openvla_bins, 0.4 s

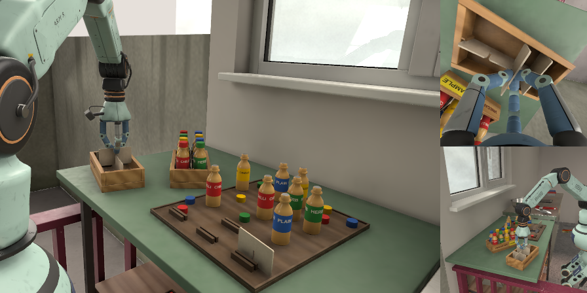R -323 7 1024, -5 97 25, -45 -25 86, 0, tips 0 -9 146, 6 4 146, -5 4 145. Base. Camera 382, 6 -96 -26

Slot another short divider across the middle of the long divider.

128 131 129 128 128 128 11 128 120 134 136 134 136 120 133 135 128 128 128
